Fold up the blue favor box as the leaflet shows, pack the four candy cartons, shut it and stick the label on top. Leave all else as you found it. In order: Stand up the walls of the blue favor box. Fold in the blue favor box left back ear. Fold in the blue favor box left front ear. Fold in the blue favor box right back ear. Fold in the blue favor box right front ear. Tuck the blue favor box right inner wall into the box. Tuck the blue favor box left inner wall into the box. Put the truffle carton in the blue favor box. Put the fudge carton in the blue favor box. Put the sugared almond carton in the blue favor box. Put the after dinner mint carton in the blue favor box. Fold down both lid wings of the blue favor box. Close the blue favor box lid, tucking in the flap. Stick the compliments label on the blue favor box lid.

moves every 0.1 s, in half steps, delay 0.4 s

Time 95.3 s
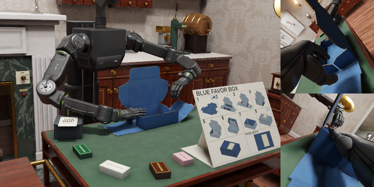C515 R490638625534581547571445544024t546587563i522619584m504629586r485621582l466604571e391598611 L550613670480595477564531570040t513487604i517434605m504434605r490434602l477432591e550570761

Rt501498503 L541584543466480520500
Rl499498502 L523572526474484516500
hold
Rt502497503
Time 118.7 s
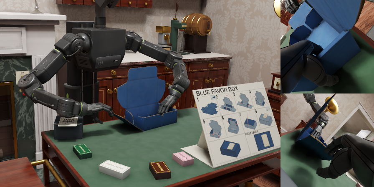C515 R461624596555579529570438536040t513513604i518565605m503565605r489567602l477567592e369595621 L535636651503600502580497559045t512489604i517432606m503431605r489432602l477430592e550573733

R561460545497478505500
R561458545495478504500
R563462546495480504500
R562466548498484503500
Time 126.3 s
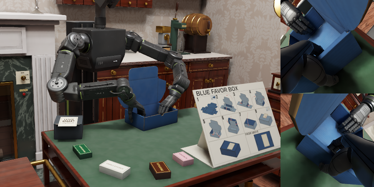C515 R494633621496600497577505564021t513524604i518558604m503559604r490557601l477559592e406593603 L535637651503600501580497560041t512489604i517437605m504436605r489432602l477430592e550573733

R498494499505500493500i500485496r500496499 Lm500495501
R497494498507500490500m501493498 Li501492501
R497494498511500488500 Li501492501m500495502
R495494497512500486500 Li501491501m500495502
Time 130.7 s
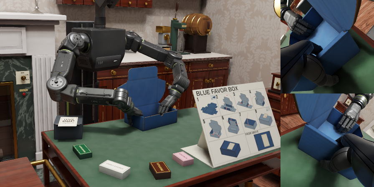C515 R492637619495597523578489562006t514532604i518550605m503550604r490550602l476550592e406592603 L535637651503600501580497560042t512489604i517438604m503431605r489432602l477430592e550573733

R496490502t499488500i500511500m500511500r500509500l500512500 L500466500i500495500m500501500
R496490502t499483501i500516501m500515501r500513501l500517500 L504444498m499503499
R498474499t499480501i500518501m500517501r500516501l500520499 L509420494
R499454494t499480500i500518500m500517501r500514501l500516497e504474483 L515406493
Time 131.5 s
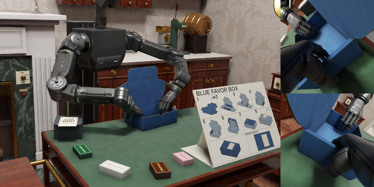C515 R492634619492596526578490561043t513513605i518569606m503568605r490567603l476571592e406591602 L536629651504600503580495560045t512489604i518432605m503431606r489432602l477430592e552568734

R472402456496520499500i500503499r500502500l499506497 L622474563e508476527
R455408439493532500500 L627482566e508466520
R439412426490542500500 L616486564e507456515
R431416418488548499500 L599486554e506456502
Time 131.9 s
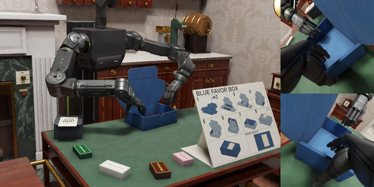C515 R492622617492596526578490561081t513492604i518586605m503588605r489588602l478582589e406584598 L543615652504600503580495560045t512489604i518432605m503431606r489432602l477430592e554562735

R429418417488550499500 L567490537e503468495
R429422417488548499500
R438430425490544500500
R447440436490536500500 L504498505
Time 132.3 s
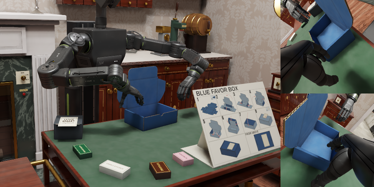C515 R487607608495597523586492550081t513490603i518588605m503589605r489590602l477588586e397574594 L562611661504600503580496560045t512489604i518432605m503431606r489432602l477430592e555557740

R464458458494526501500
R479476478
L499500502
hold
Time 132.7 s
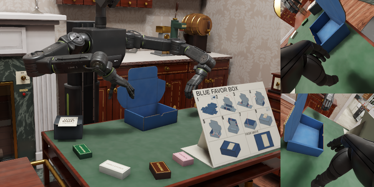C515 R476595595502598517596494526081t513490603i518588605m503589605r489590602l477588586e382562595 L570610665504600503580495560045t512489604i518432605m503431606r489432602l477430592e555553740

hold
hold
hold
hold
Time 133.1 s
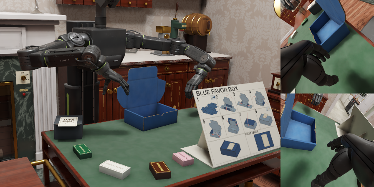C515 R472590589503599515599495515081t513490603i518588605m503589605r489590602l477588586e377557597 L571610665504600503580495560045t512489604i518432605m503431606r489432602l477430592e555553740

L499500504
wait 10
R500498500498502499500
R503498495499504497500
R507496490501510498500e508520498
R510496485502516497500e513530499
R513498478506522495500e513544502
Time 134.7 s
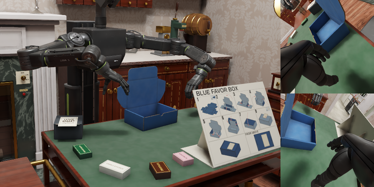C515 R472590589503599515599495515081t513490603i518588605m503589605r489590602l477588586e377557597 L571610666504600503580495560045t512489604i518432605m503431606r489432602l477430592e555553740

R512498469507528493500e511548505
R507502459510536492500e509552508
R498504447514546490500e504562515
R484510435517554490500e496570524
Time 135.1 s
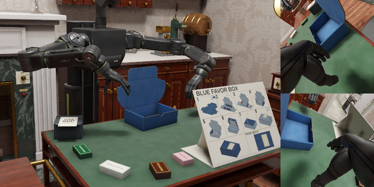C515 R473590587505599515599494509081t513490603i518588605m503589605r489590602l477588586e377559597 L571610666504600503580495560045t512489604i518432605m503431606r489432602l477430592e555553740

R463518421521564490500e489578534
R437528405523574492500e478580546
R404540392527586492500e466580556
R366552385531594494500e455574569
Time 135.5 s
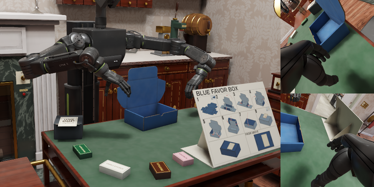C515 R475590581513597520599489489081t513490603i518588605m503589605r489590602l477588586e378566598 L571610666504600503580495560045t512489604i518432605m503431606r489432602l477430592e555553741

R324562382531602497500e442566579
R281568387530610502500
R239570399527616507500
R202564420524618512500e417522606
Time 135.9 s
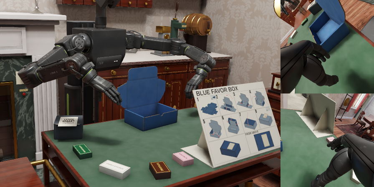C515 R466594566527593525586488450081t513490603i518588605m503589605r489590602l477588586e375578604 L571610666504600503580495560045t512489604i518432605m503431606r489432602l477430592e555553741

R176550448519618515500e413504608
R160532478512614521500e414488610
R156508512507608525500e420478612
R166488543503598531500e428472611
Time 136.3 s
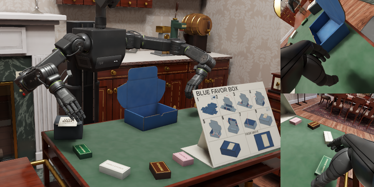C515 R433604548541589520544500410081t513490603i518588605m503589605r489590602l477588586e366589618 L571610666504600503580495560045t512489604i518432605m503431606r489432602l477430592e555553741

R187468572500586534500e438468608
R218456591501574537500e446466602
R255446600501564537500e458466592
R300444599500552534500e469470580
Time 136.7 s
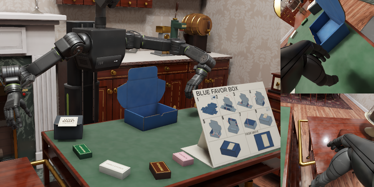C515 R380610544540592501484509402081t513490603i518588605m503589605r489590602l477588586e353589635 L570610666504600503580495560045t512489604i518432605m503431606r489432602l477430592e555553740

R345448587499540529500e477474564
R393460567501528523500
R437474542
hold
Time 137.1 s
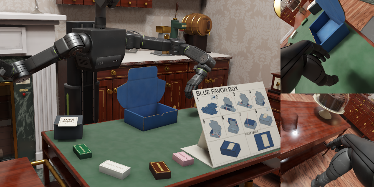C515 R336604557521597489446502416081t513490603i518588605m503589605r489590602l477588586e344584652 L570610666504600503580495560045t512489604i518432605m503431606r489432602l477430592e555553740

hold
hold
R499498504499500502500
hold
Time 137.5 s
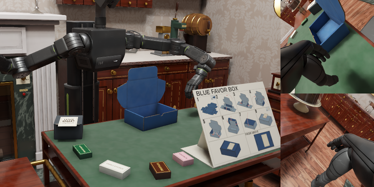C515 R319597567508599487434496425081t513490603i518588605m503589605r489590602l477588586e341581660 L571610666504600503580495560045t512489604i518432605m503431606r489432602l477430592e555553740

hold
hold
B500500503
B498499512
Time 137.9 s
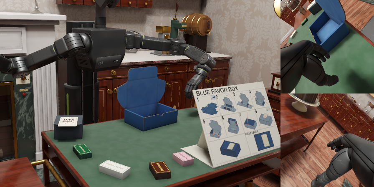C515 R318597567507599487433495426081t513490603i518588605m503589605r489590602l477588586e341580661 L571610666504600503580495560045t512489604i518432605m503431606r489432602l477430592e555553740

B495497525
L499498504 B492496540
B490495552
B488494563
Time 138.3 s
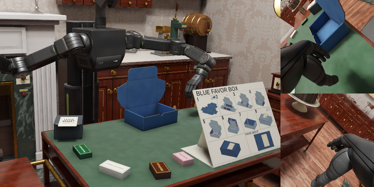C515 R319597567507599487434495425081t513490603i518588605m503589605r489590602l477588586e341581661 L571610666504600503580495560045t512489604i518432605m503431606r489432602l477430592e555553740

B486493571
B485492576
R499500502 B485492577
B486492576
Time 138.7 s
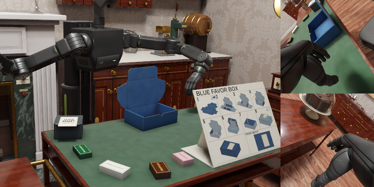C515 R334597555508599488443495418081t513490603i518588605m503589605r489590602l477588586e344581653 L572610685504600503572495570045t512489604i518432605m503431606r489432602l477430592e549553754

B487492572
B488493566
B489494556
B491496544
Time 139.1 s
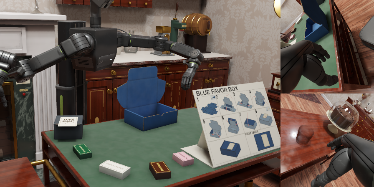C515 R365597539511599490462495408081t513490603i518588605m503589605r489590602l477588586e353581637 L569610717503600504555495583045t512489604i518432605m503431606r489432602l477430592e532553779

B494497530
B497499515
B499499508
B499497514
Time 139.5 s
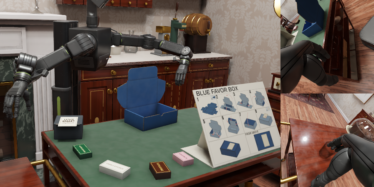C515 R392597531512599492479495402081t513490603i518588605m503589605r489590602l477588586e364581624 L561610743502600505539495592045t512489604i518432605m503431606r489432602l477430592e512553798

B497493528
B495489541
B494487553
B493485563
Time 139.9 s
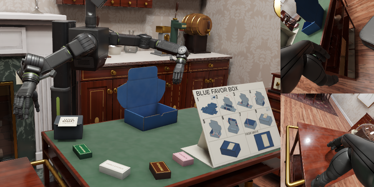C515 R400597530513599493484495401081t513490603i518588605m503589605r489590602l477588586e368581621 L558610749502600505535495594045t512489604i518432605m503431606r489432602l477430592e506553803

B493483571
B492481576
B492480579
B492481579
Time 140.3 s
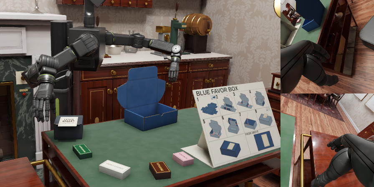C515 R421597525514599494497495400081t513490603i518588605m503589605r489590602l477588586e376581613 L550610763501600505522495597045t512489604i518432605m503431606r489432602l477430592e493553809

B492482576
B492483570
B493484563
B495487553
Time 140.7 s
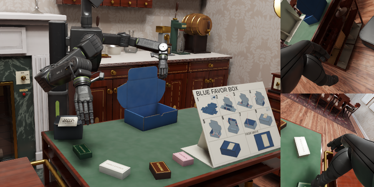C515 R459597524515599497519495402081t513490603i518588605m503589605r489590602l477588586e395581600 L533610784500600505501495600045t512489604i518432605m503431606r489432602l477430592e468553817

B496490542
B497493528
B498497514
hold
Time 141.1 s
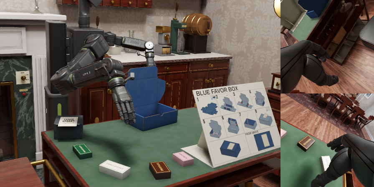C515 R492597530515599500538495407081t513490603i518588605m503589605r489590602l477588586e415581592 L514610800499600505481495598045t512489604i518432605m503431606r489432602l477430592e443553819

hold
hold
hold
hold
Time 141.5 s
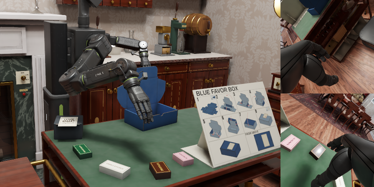C515 R503597533515599501544495410081t513490603i518588605m503589605r489590602l477588586e425581590 L506610804499600505474495597045t512489604i518432605m503431606r489432602l477430592e432553818

hold
hold
hold
hold
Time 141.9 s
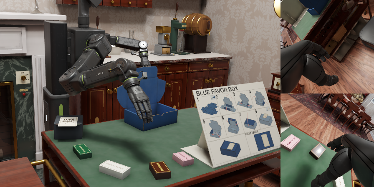C515 R503597533515599501544495410081t513490603i518588605m503589605r489590602l477588586e425581590 L507610804499600505474495597045t512489604i518432605m503431606r489432602l477430592e432553818

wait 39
R509520477500504500500
R523542453500510500500
R538568424500514500500
R548584407500518500500
R553592396500520500500
R554594394498522499500
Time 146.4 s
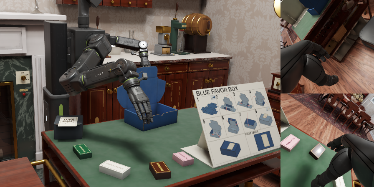C515 R504599532515599501543495410081t513490603i518588605m503589605r489590602l477588586e425581590 L506610804499600505474495597045t512489604i518432605m503431606r489432602l477430592e432553818

R548586402498520499500
R541572416496518499500
R524546444
hold
